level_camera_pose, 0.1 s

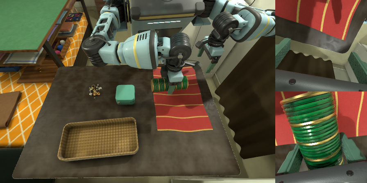R 130 492 356, -1 100 -1, 9 -1 -100, 65. L 339 504 511, 0 100 1, -9 -1 100, 110. Base. Camera 604, -2 84 55, 100 2 0
R532623339499600499509499400065 L585626378500600501491499600110 B500500500

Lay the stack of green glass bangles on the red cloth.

R540623344500600499509499400060
